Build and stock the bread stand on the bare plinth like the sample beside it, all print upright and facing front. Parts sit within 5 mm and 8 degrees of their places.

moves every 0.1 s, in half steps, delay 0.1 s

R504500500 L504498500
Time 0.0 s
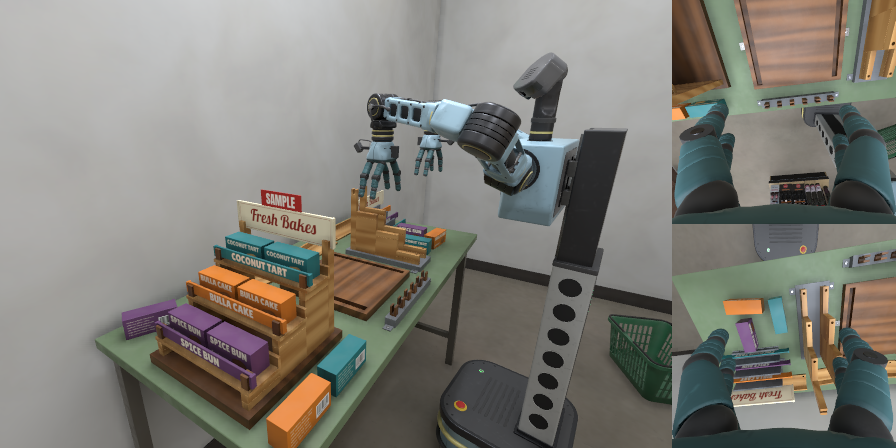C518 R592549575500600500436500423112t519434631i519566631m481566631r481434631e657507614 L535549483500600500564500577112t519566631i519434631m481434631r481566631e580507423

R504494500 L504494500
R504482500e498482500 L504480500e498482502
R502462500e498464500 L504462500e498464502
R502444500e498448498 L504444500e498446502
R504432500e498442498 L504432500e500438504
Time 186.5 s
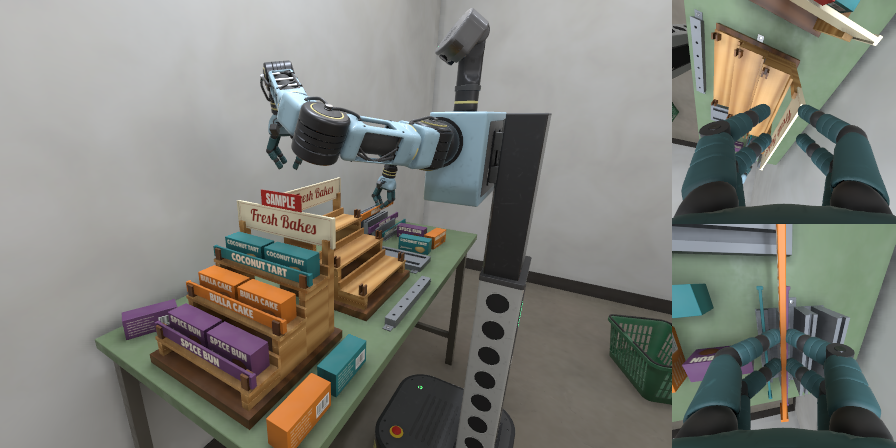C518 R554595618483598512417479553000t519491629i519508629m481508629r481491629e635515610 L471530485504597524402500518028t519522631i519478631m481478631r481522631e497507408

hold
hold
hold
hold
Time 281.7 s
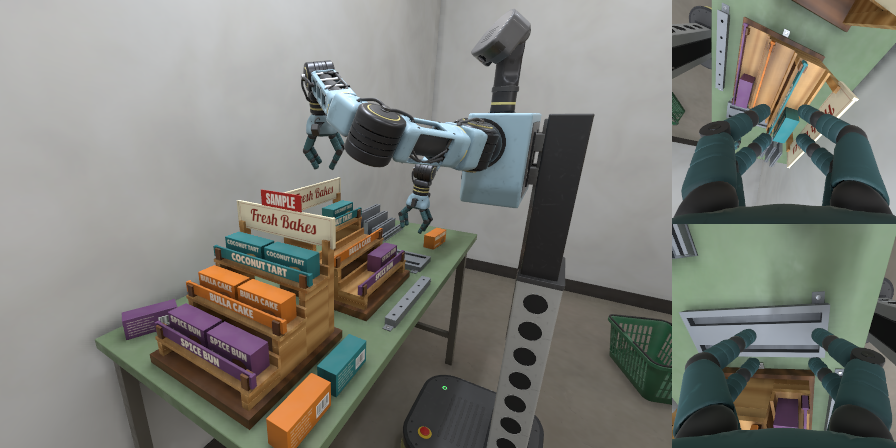C518 R581603568490599505580511441057t518464631i519537631m481536631r481463631e643517611 L496530484504597524402500518028t519522631i519478631m481478631r481522631e522508407

R597502624496504490500
R603502620496504490500
R609506614496504490500
R606512604496504490500
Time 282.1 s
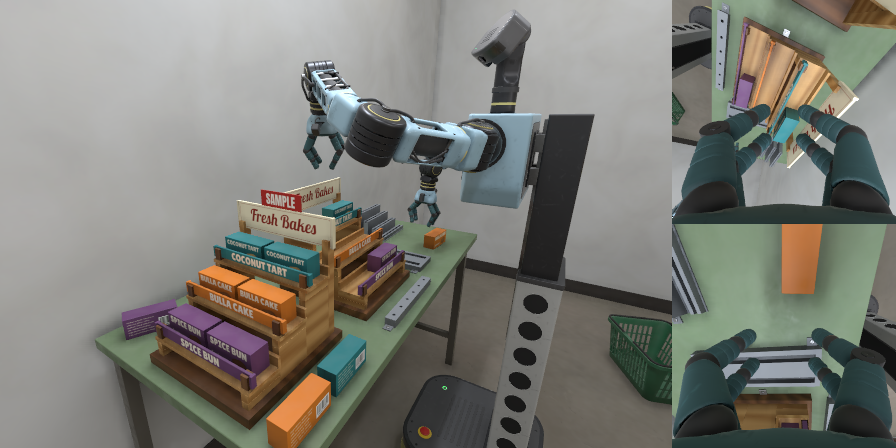C518 R594603586494600502579506439057t518464631i519537631m481536631r481463631e664519608 L496530484504597524402500518028t519522631i519478631m481478631r481522631e522507407

R596522588
R578532568498502494500
R554536544500502494500
R532532524
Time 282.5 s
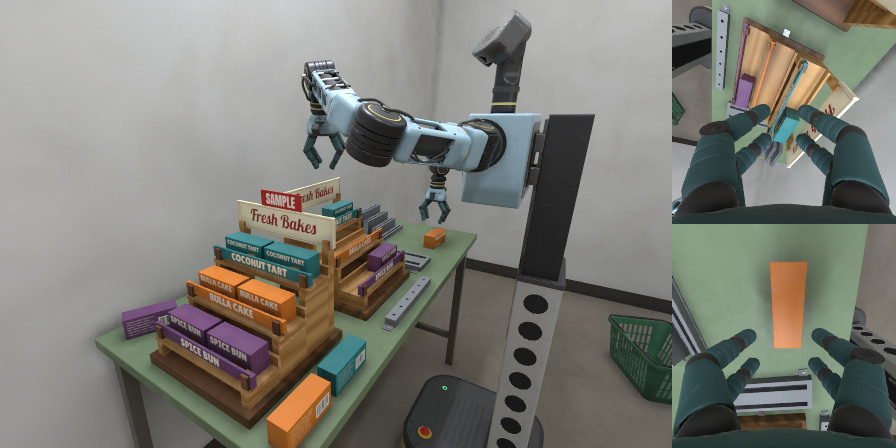C518 R611607602498600500578501438057t518464631i519537631m481536631r481463631e681520600 L496530484504597524402500518028t519522631i519478631m481478631r481522631e522507408

R514522510
R506512502
hold
hold
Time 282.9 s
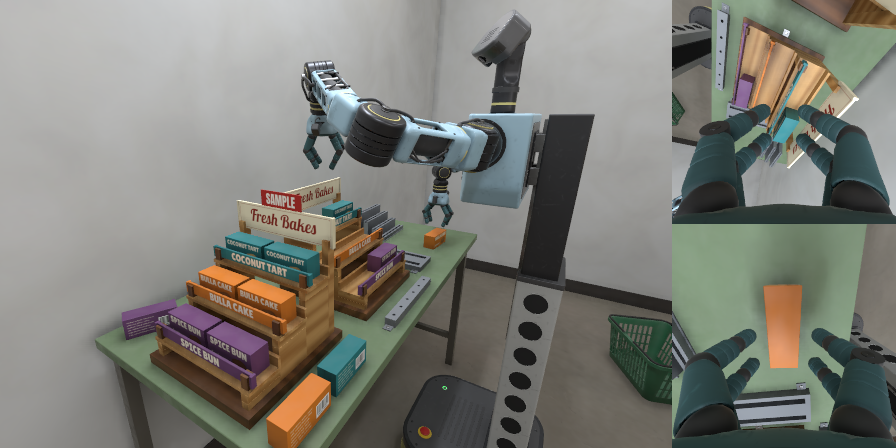C518 R613611604500600500578500437057t518464631i519537631m481536631r481463631e681520600 L496530485504597524402500518028t519522631i519478631m481478631r481522631e522507408

hold
hold
R500514500
R500530500
R500548498
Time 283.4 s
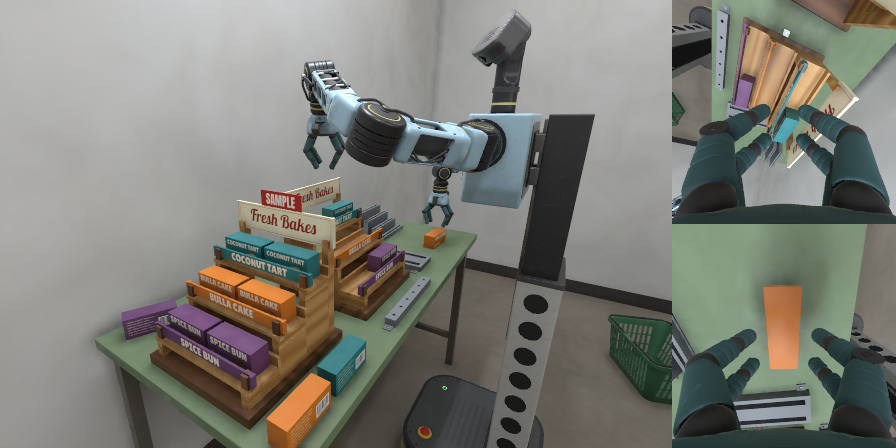C518 R613611604500600500578500437057t518464631i519537631m481536631r481463631e681520600 L496530484504597524402500518028t519522631i519478631m481478631r481522631e522507408

R502560498t500501500i500499500m500499500r500501500
R502558498t500504500i500493500m500493500r500507500
R502548498t500501500i500499500m500499500r500501500
R502528498t500504500i500494500m500494500r500506500
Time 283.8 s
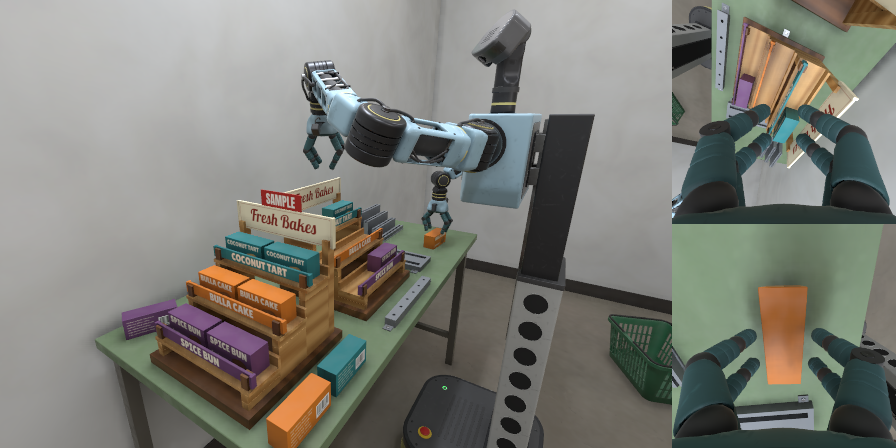C518 R613620604500600500578500437055t518465631i519536631m481535631r481464631e676521603 L496530484504597524402500518028t519522631i519478631m481478631r481522631e522507408

Rt500499500i500501500m500502500r500499500
hold
Rt500505500i500495500m500495500r500505500
Rt500505500i500495500m500495500r500505500
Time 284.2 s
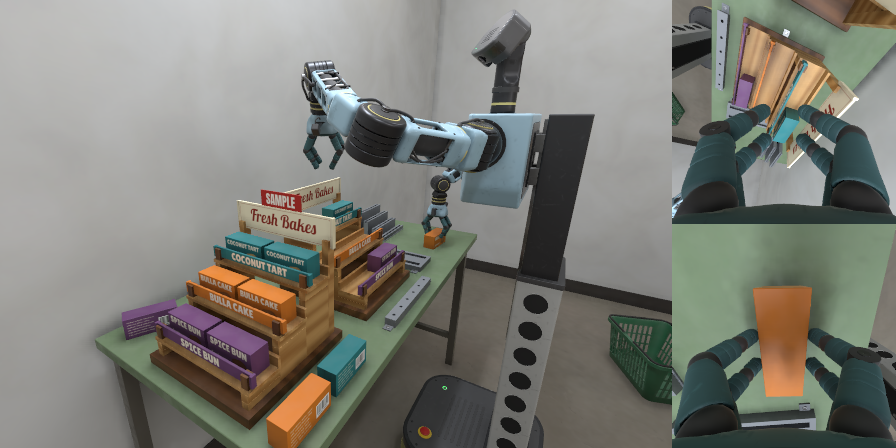C518 R613624604500600500578500437051t518466631i519533631m481533631r481467631e674521604 L496530484504597524402500518028t519522631i519478631m481478631r481522631e522507408

R500500498
Rt500501500i500499500m500499500r500501500
Rt500504500i500493499m500493499r500507499
Rt500508498i500487497m500487497r500513497
Rt500510498i500484496m500484496r500516496
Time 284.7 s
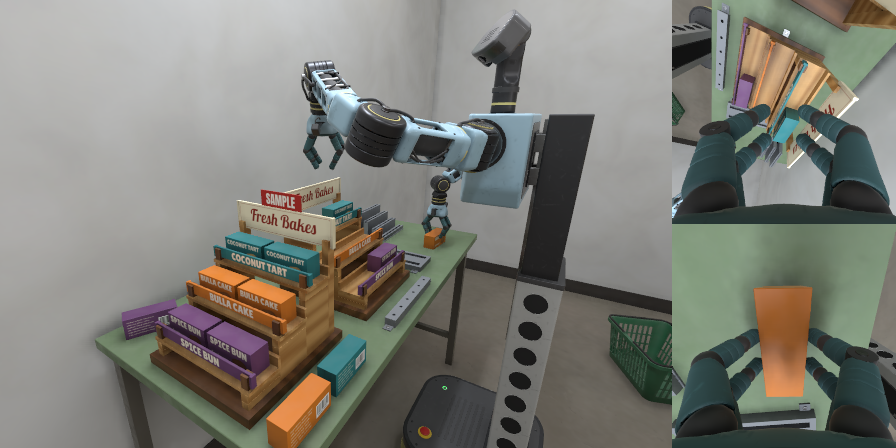C518 R613624604500600500578500437044t518470631i519530631m481530631r481470631e673521604 L496530484504597524402500518028t519522631i519478631m481478631r481522631e522507408

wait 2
R502482500m500486497r500514497
R500464498
R496438496
R488416488
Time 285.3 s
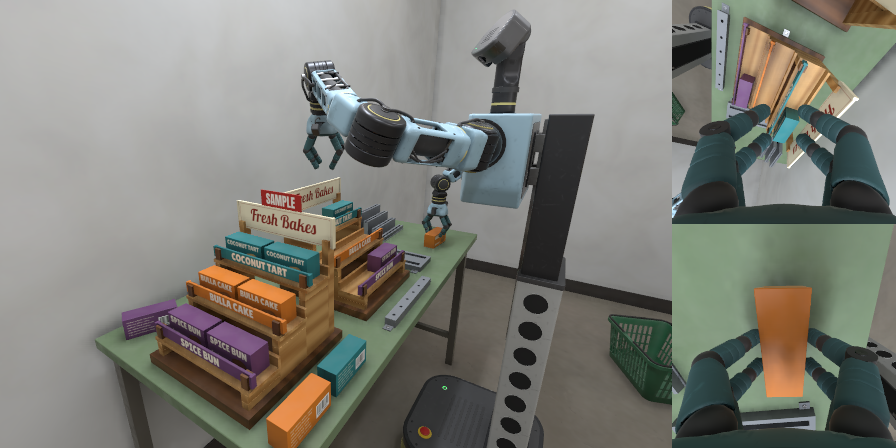C518 R613622604500600500578500437042t518471630i519529631m481529631r481471631e675521604 L496530485504597524402500518028t519522631i519478631m481478631r481522631e522507408

R468398472500498502500
R446390456502498504500
R422396436504496506500
R406406424504496506500
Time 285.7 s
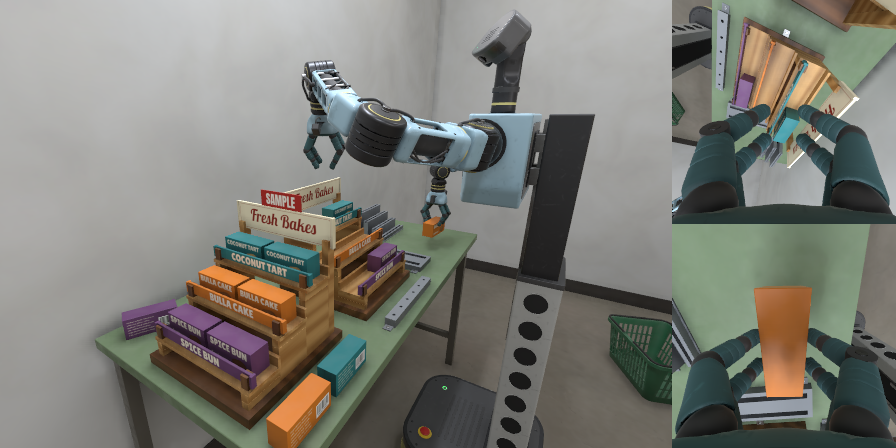C518 R609607601499600501578501438042t518471630i519529631m481529631r481471631e679520602 L496529484504597524402500518028t519522631i519478631m481478631r481522631e522507408

R398418412506496508500
R394428408506496510500
R394434402506496510500e370482539
R392440398506496512500e356478529
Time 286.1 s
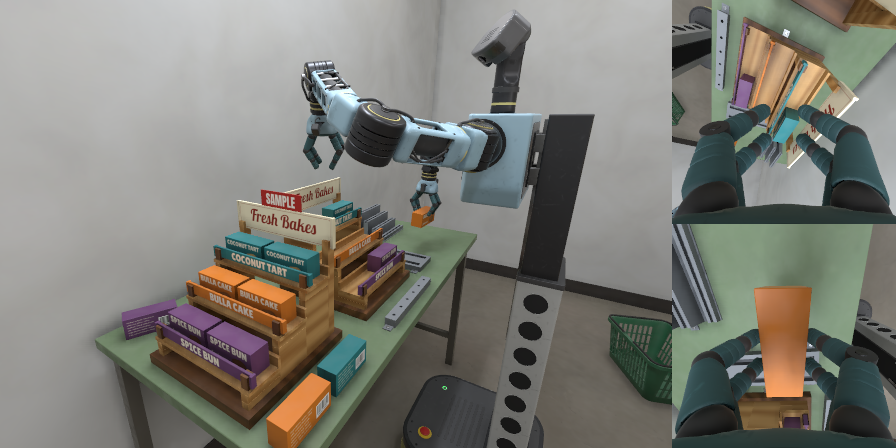C518 R593593588495600504579506439042t518471630i519529631m481529631r481471631e666518607 L496530485504597523402500518028t519522631i519478631m481478631r481522631e522507408

R392444396506496512500e346474517
R394450394506496512500e340472501
R394454390506496512500
R393460388506494512500
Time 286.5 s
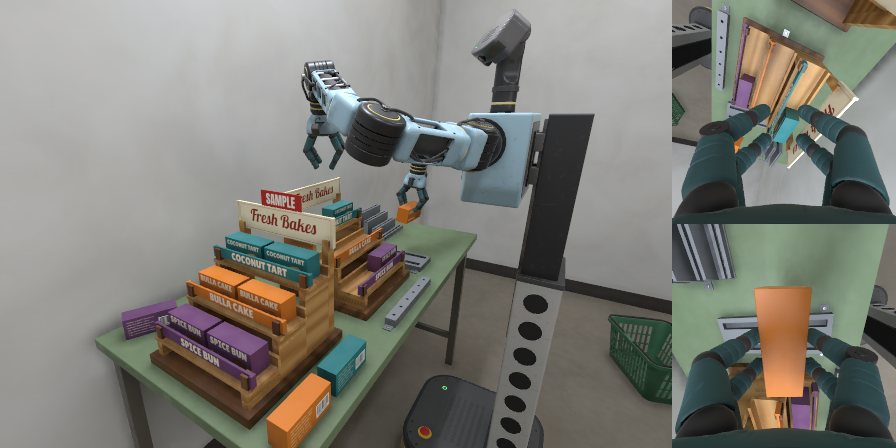C518 R575584572489599508580513441042t518471630i519529631m481529631r481471631e642514611 L496530484504597523402500518028t519522631i519478631m481478631r481522631e522507407

R391464386506494510500
R391468384506496510500
R391472384504496510500e356488423
R393478382504496510500e366490409
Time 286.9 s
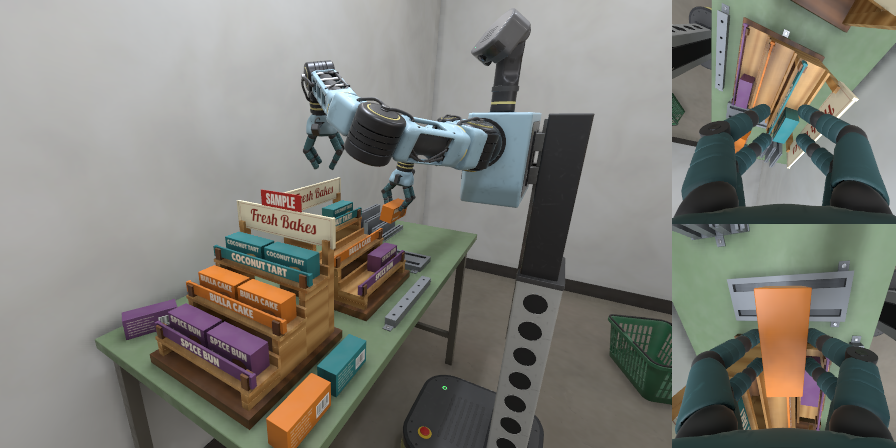C518 R557578554484598512581520444042t518471630i519529631m481529631r481471631e615512604 L496530484504597524402500518028t519522631i519478631m481478631r481522631e522507407

R393486384504496510500e380496403 L504498500
R395496386504498510500e390504392
R406514396504498510500e410516398
R422530412e430522408
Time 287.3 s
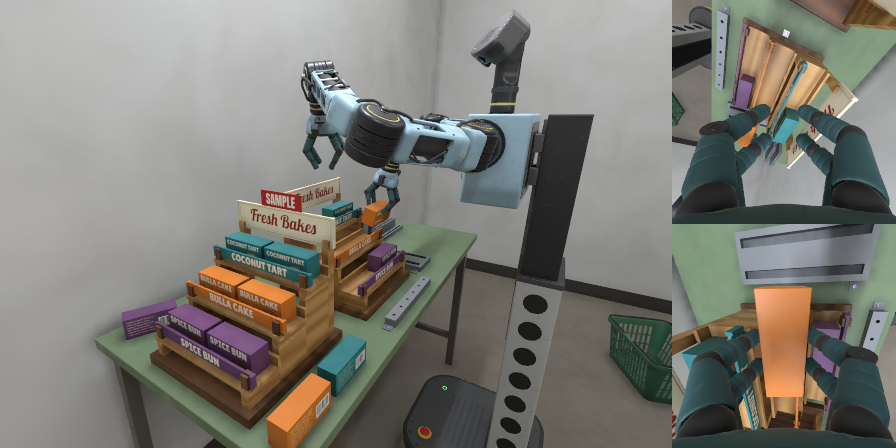C518 R537576533480597515581525446042t518471630i519529631m481529631r481471631e590511585 L496530484504597524402500518028t519522631i519478631m481478631r481522631e522507407

R446542440502498506500
R466544466
R484532486500498504500
R494518496
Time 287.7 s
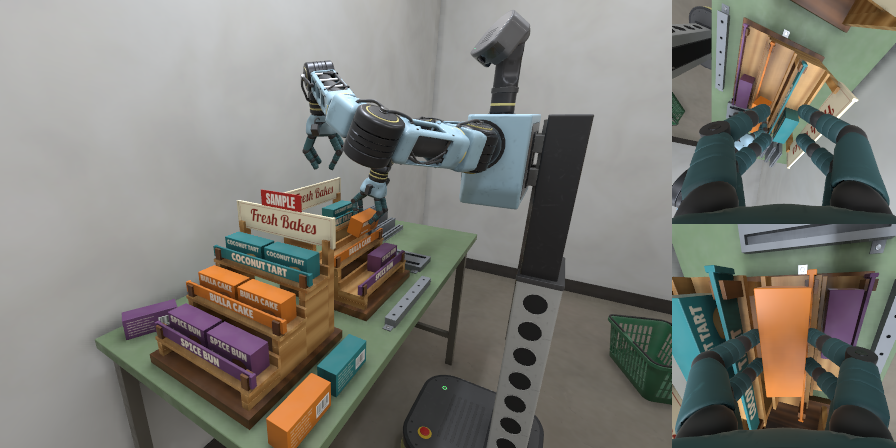C518 R528581523478596516580527447042t518471630i519529631m481529631r481471631e584514576 L496530484504597524402500518028t519522631i519478631m481478631r481522631e522508408

hold
hold
hold
hold
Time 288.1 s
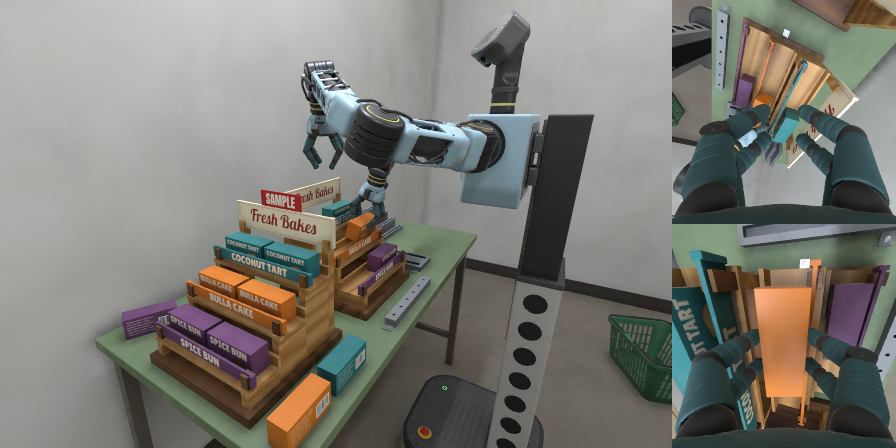C518 R527584522476596515580528448042t518471630i519529631m481529631r481471631e584515575 L496530484504597524402500518028t519522631i519478631m481478631r481522631e522508408

hold
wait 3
R504502500
R504506500500500502500
R504510500
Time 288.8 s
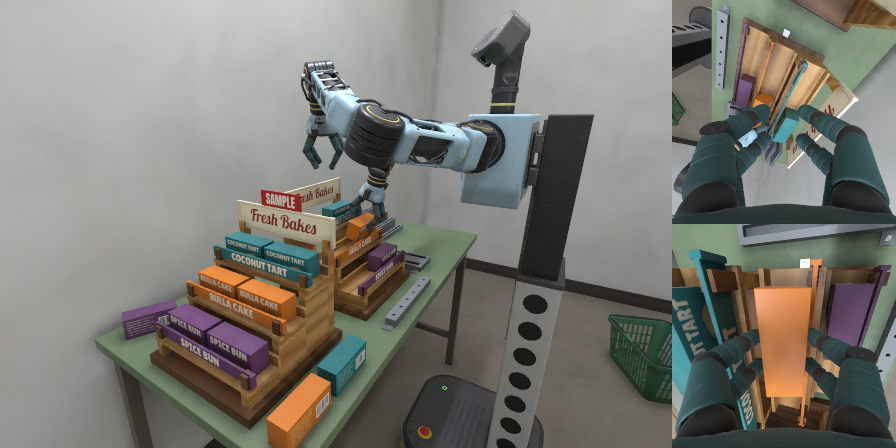C518 R527584522476596515580528448042t518471630i519529631m481529631r481471631e584515575 L496530484504597524402500518028t519522631i519478631m481478631r481522631e522508408

R506512500
R504512500500500502500
R504512500
R504512502
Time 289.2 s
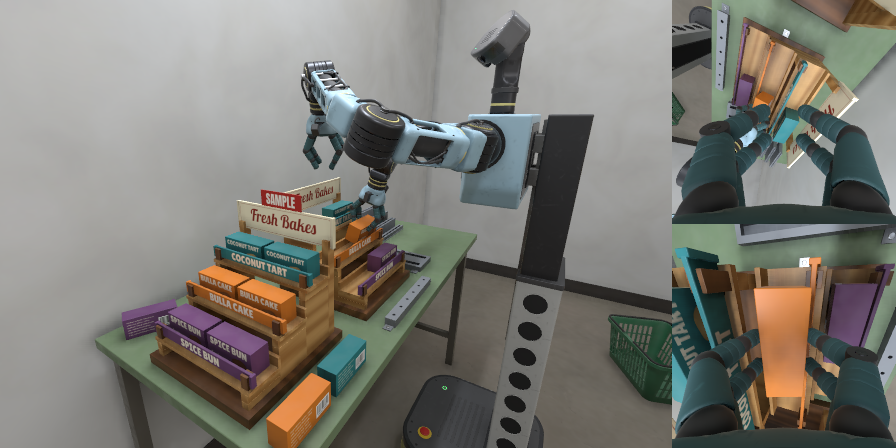C518 R527586522475596515580529448042t518471630i519529631m481529631r481471631e584516575 L496530484504597524402500518028t519522631i519478631m481478631r481522631e522508408

R504512502
R504512502
R504512500
R502512500
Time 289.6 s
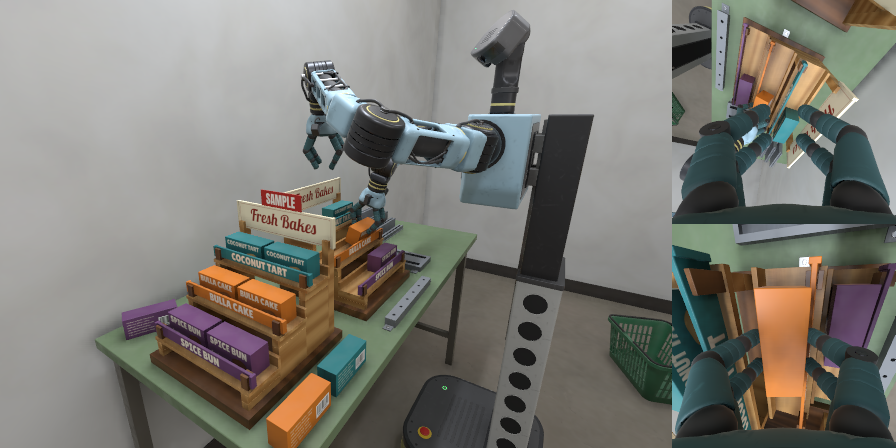C518 R527588523475596516580529448042t518471630i519529631m481529631r481471631e584518575 L496530484504597524402500518028t519522631i519478631m481478631r481522631e522508408

R502510500
R502506500
hold
hold
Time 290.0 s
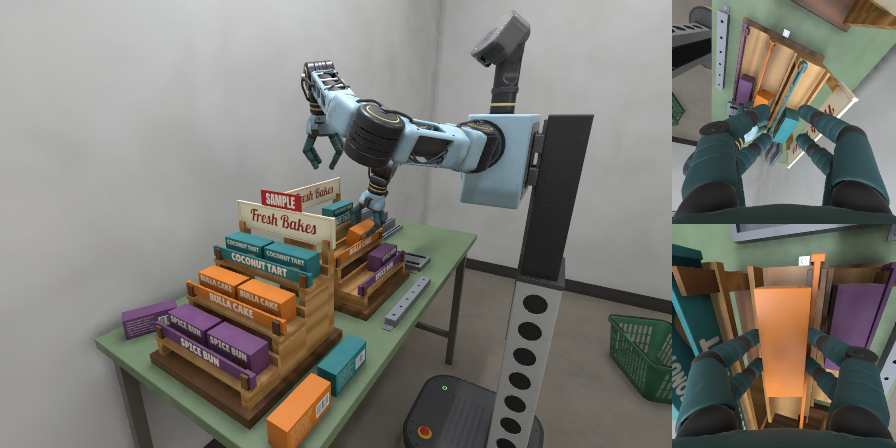C518 R527590522475596516580529448042t518471630i519529631m481529631r481471631e584519575 L496530484504597524402500518028t519522631i519478631m481478631r481522631e522508408

R504502500t500504499i500493499m500493499r500507499
Rt500501500i500501500m500501500r500501500
Rt500498500i500502500m500502500r500498500
Rt500497500i500504500m500504500r500497500
hold
Ri500502500m500502500
R504492500t500498500i500502500m500502500r500498500
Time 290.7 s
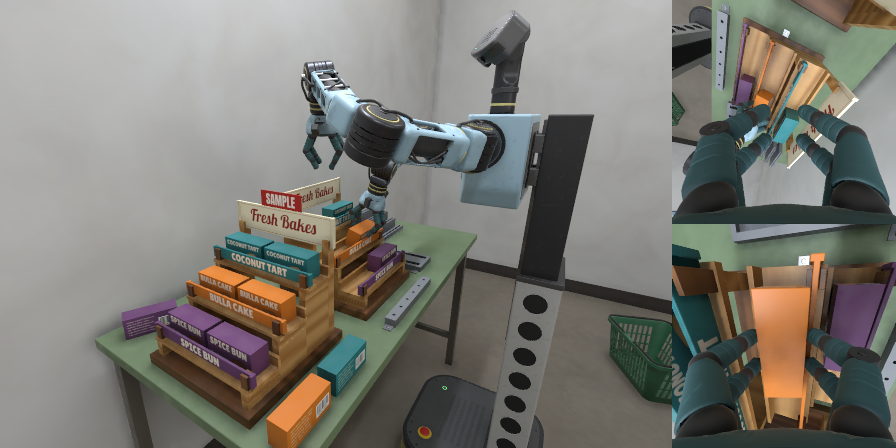C518 R527590522475596516580529448048t518467631i519532631m481532631r481467631e583519575 L496530484504597524402500518028t519522631i519478631m481478631r481522631e522508408

R508482498
R510470496
R512462494
R516450498498502500500
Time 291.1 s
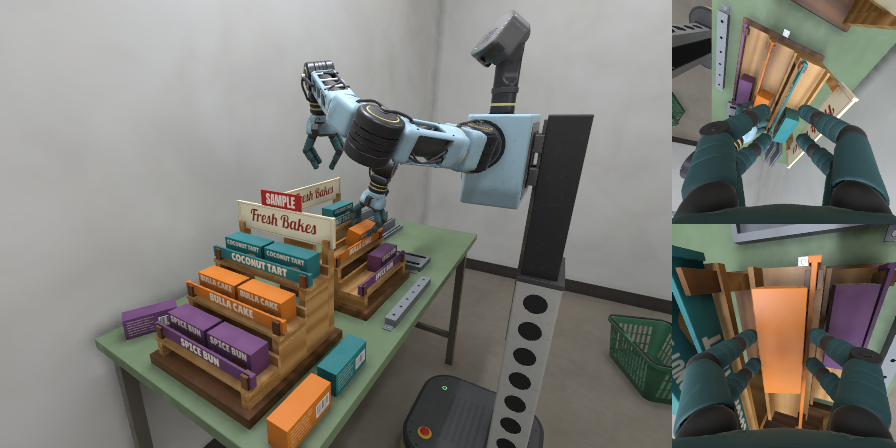C518 R528588522475596515580529448052t518465631i519533631m481533631r481465631e584518575 L496530484504597524402500518028t519522631i519478631m481478631r481522631e522508408

R524438506496504500500i500501500m500501500
R534426526492508500500i500502500
R546420554488510500500e550462570
R556418582484514498500e574462592
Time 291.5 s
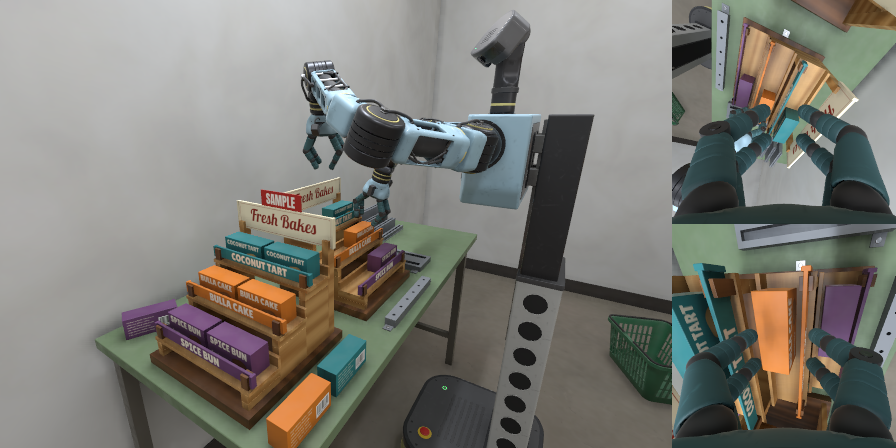C518 R532578524475596513579528445053t518465631i519534631m481534631r481465631e588512582 L496530484504597524402500518028t519522631i519478631m481478631r481522631e522508408

R564424604484514498500
R567428618484514498500
R567432626484514498500
R567432628484514496500
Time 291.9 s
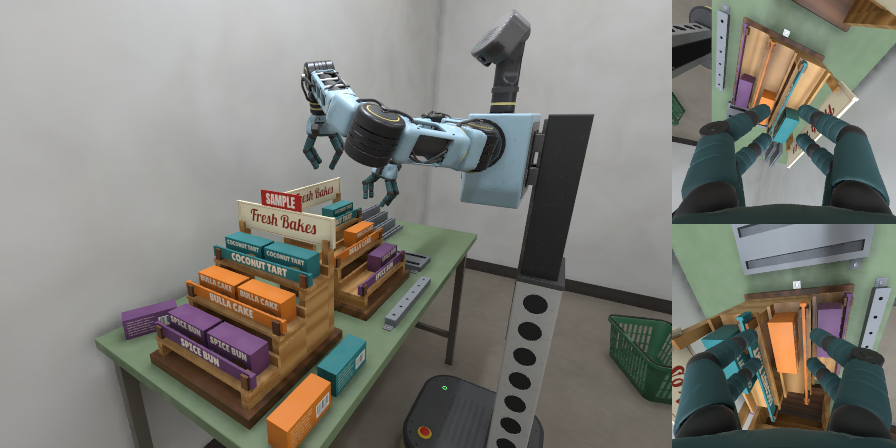C518 R540567537476597507575523438053t518465631i519535631m481534631r481465631e600508594 L496530484504597524402500519028t519522631i519478631m481478631r481522631e522507408

R565430628484516496500
R565430626484514496500
R563428626484514496500e628492539
R563428626484514496500e622492527
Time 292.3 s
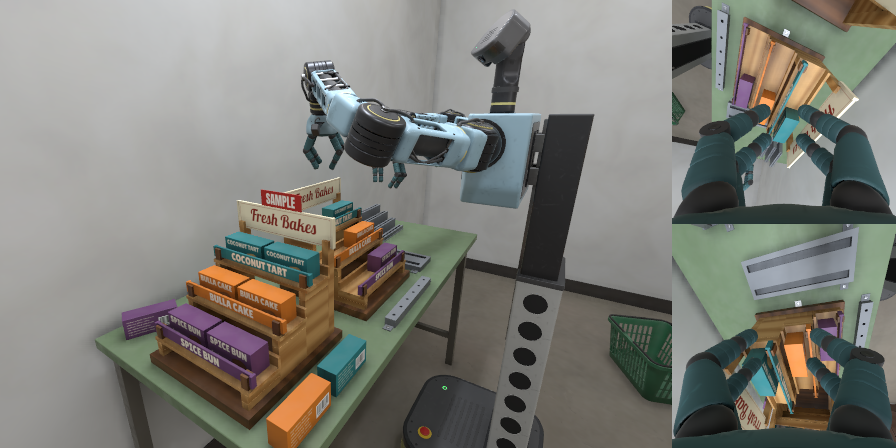C518 R550555558477597500570516430054t518465631i519535631m481534631r481465631e621508607 L496530484504597524402500518028t519522631i519478631m481478631r481522631e522507407

R563426626484516496500
R563426626484514496500
R563428626486514496500
R561432620486512496500
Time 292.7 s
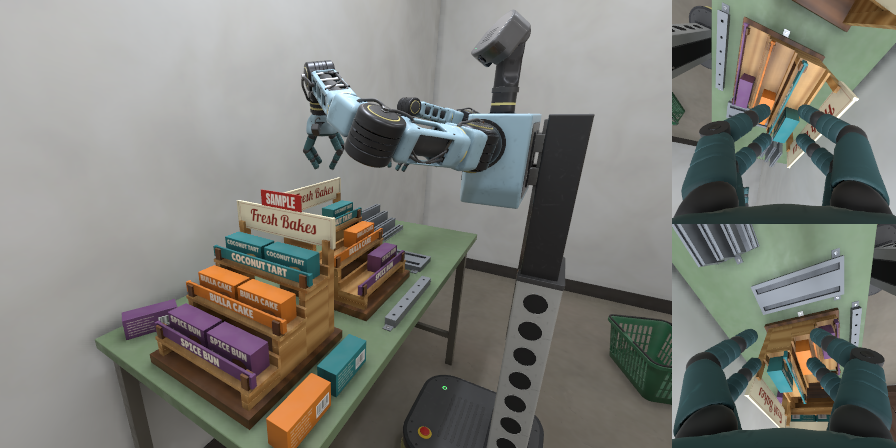C518 R559544578479597493564508424054t518465631i519535631m481534631r481465631e640507610 L496530484504597524402500518028t519522631i519478631m481478631r481522631e522507407

R556438608488512496500
R548448590
R538458570494506498500
R526470548
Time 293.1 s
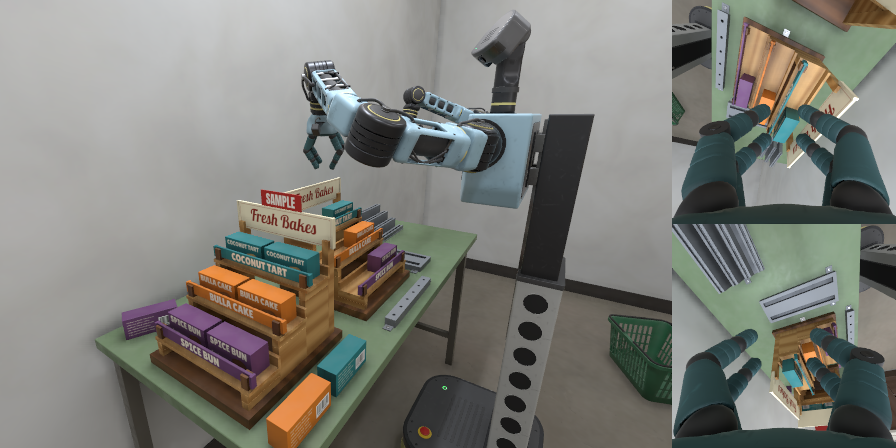C518 R568534596479597487559502419054t518465631i519535631m481534631r481465631e651507610 L496530484504597524402500518028t519522631i519478631m481478631r481522631e522507407

hold
hold
hold
hold
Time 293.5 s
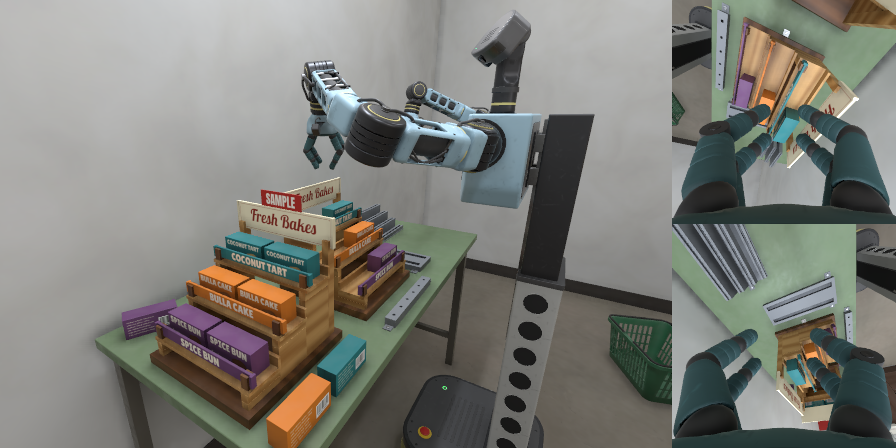C518 R571530602480597486558500419054t518465631i519535631m481534631r481465631e653507610 L496530484504597524402500518028t519522631i519478631m481478631r481522631e522507408

hold
B501503499
B505511495
B510524489
B515536483
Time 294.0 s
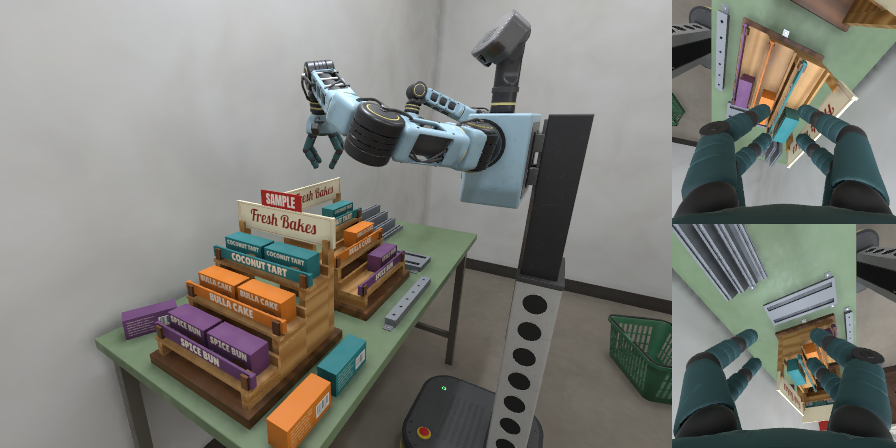C518 R571530602479597486557500418054t518465631i519535631m481534631r481465631e652507609 L495529485504597523402500519028t519522631i519478631m481478631r481522631e520507407

R490498490 B518545479
B521552476
B524556474
B524556473
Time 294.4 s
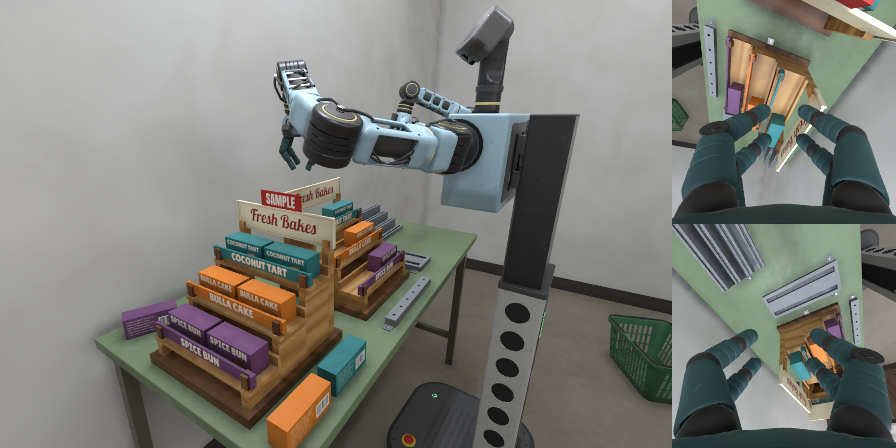C518 R561530593479597487552500415054t518465631i519535631m481534631r481465631e642507596 L478530481506597523403500525028t519522631i519478631m481478631r481522631e499508402

B523554474
B521550477
B518543480
B514533485
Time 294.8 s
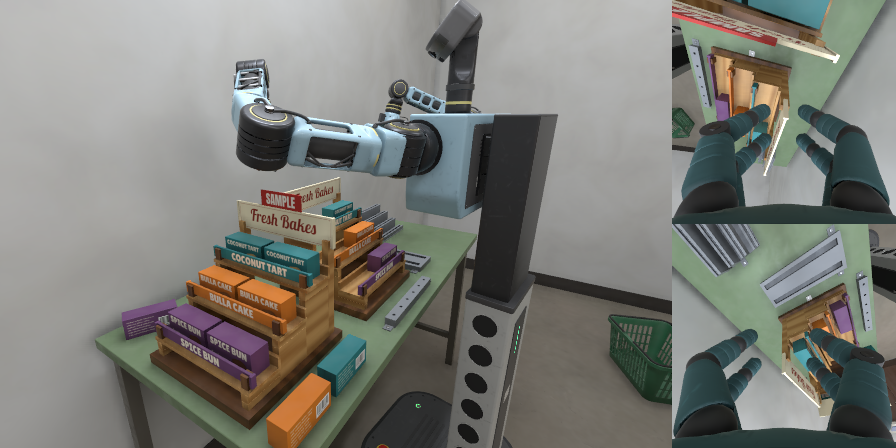C518 R546530582478597489545500411054t518465631i519535631m481534631r481465631e627507577 L454530478508597523406500533028t519522631i519478631m481478631r481522631e466507398

B509521490
B504509495
hold
B500500500
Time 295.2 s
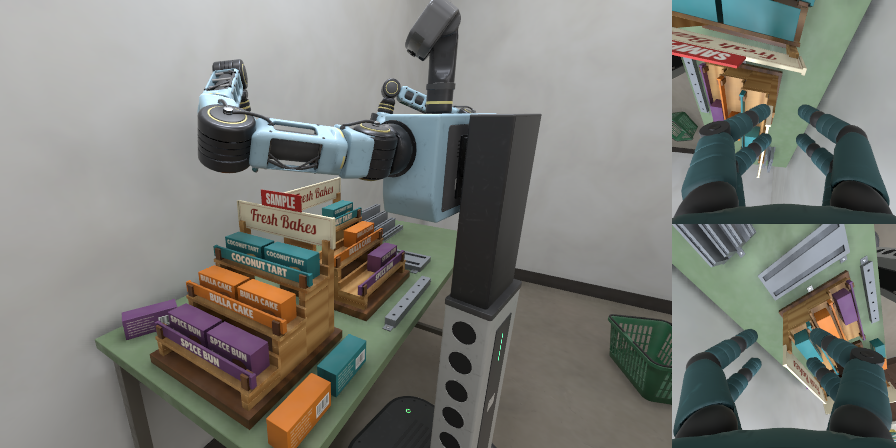C518 R541530579478597490543500409054t518465631i519535631m481534631r481465631e624507573 L446530477509597523407500536028t519522631i519478631m481478631r481522631e459507397

B500502499
B501504499
B502505498
B502505498
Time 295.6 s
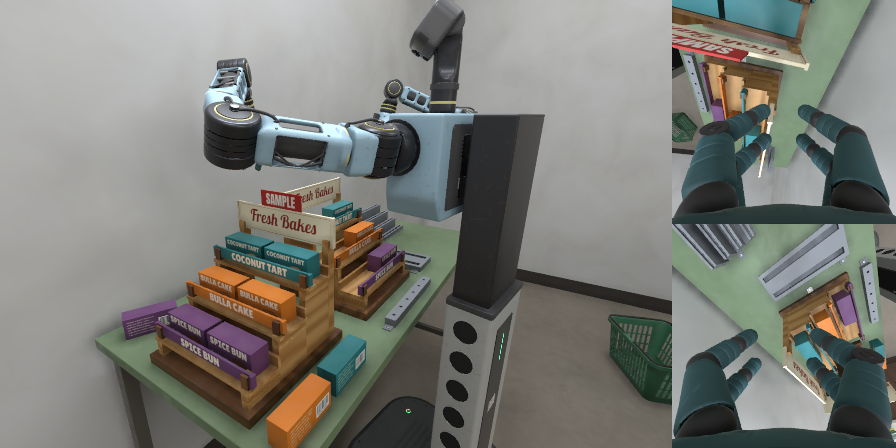C518 R543530580477597490542500409054t518465631i519535631m481534631r481465631e624507573 L448529478508597522407500536028t519522631i519478631m481478631r481522631e459507397

B502506497
B503507497
B503507496
B503507496
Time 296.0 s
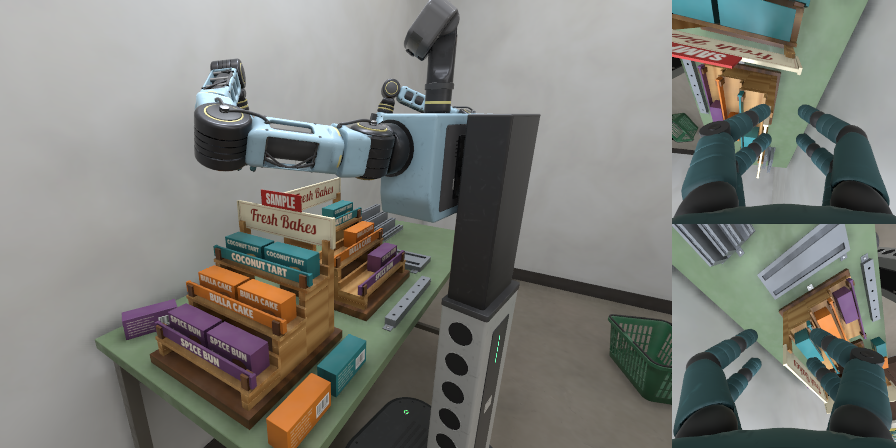C518 R541530579478597490542500409054t518465631i519535631m481534631r481465631e622507571 L445529478509597522407500537028t519522631i519478631m481478631r481522631e456507397

B503508496
B504509496
B504510496
B504510496
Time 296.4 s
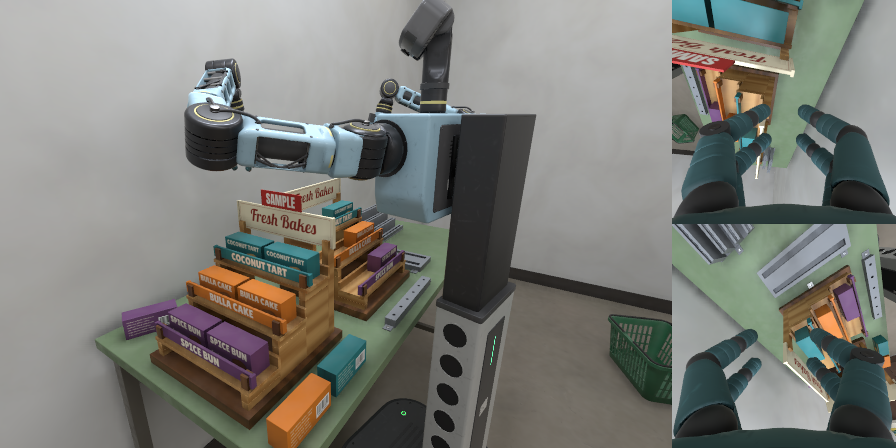C518 R539530577477597490540500409054t518465631i519535631m481534631r481465631e620507569 L441530478509597522407500538028t519522631i519478631m481478631r481522631e452507397

B504510496
B504510495
B504510495
B504509495
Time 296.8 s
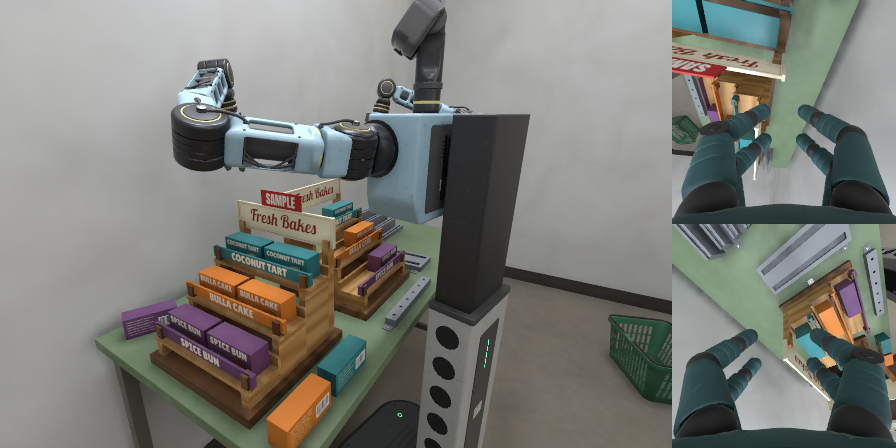C518 R536530576477597490539500408054t518465631i519535631m481534631r481465631e617507567 L437530477509597522408500539028t519522631i519478631m481478631r481522631e447507397

B504509496
B503509496
B503509496
B503509496
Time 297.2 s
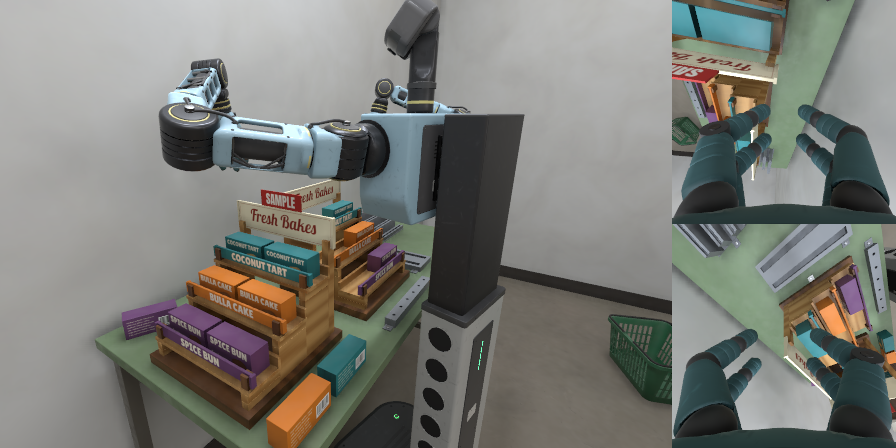C518 R534530575477597491538500408054t518465631i519535631m481534631r481465631e615507564 L434530477510597522408500540028t519522631i519478631m481478631r481522631e442507396

B504508496
B503507496
B503507497
B502506498
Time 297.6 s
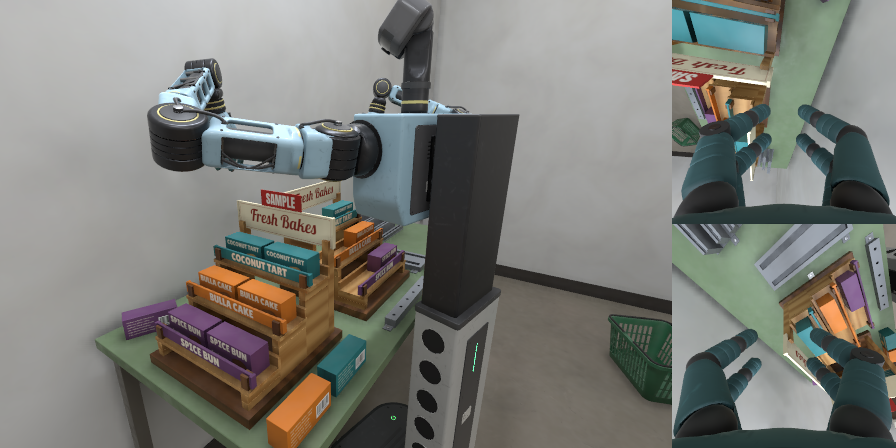C518 R532530573477597491537500407054t518465631i519535631m481534631r481465631e613507562 L430530477510597522409500541028t519522631i519478631m481478631r481522631e438507397

B502505498
B502504498
B501504498
B501503499
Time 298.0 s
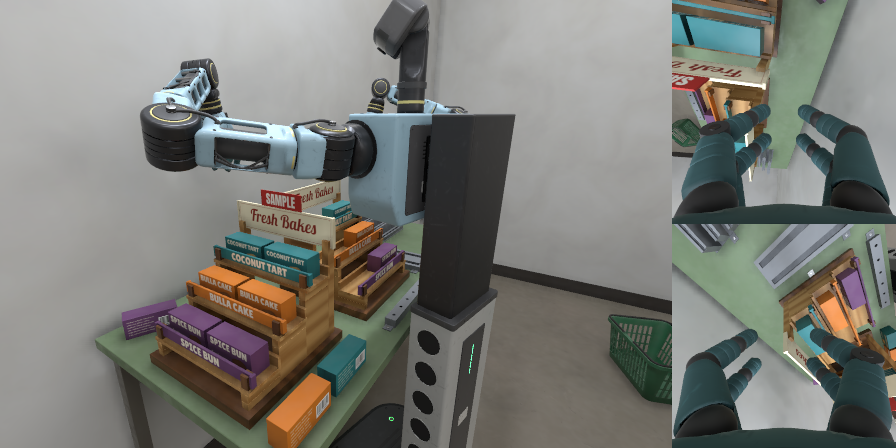C518 R530530573477597491536500407054t518465631i519535631m481534631r481465631e611507561 L429530477510597522409500542028t519522631i519478631m481478631r481522631e435507396

hold
hold
B500500499
B500501499
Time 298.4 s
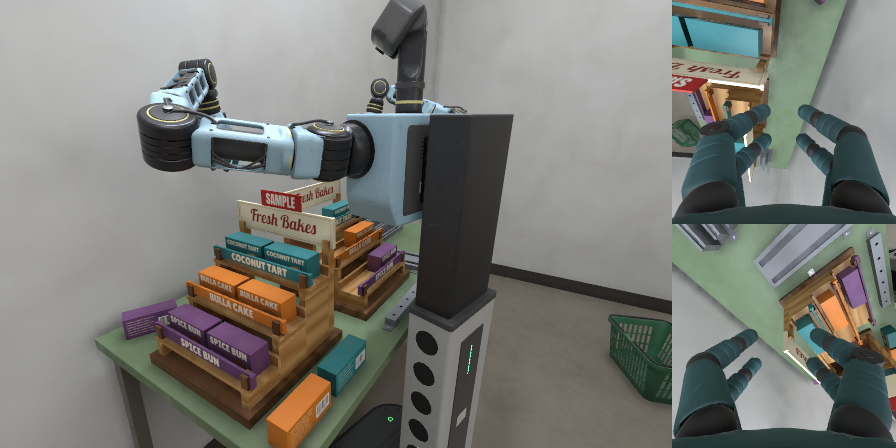C518 R530530572477597491536500407054t518465631i519535631m481534631r481465631e611507560 L428530477510597522409500542028t519522631i519478631m481478631r481522631e434507396

B501502499
B501503499
B501503498
B502504498
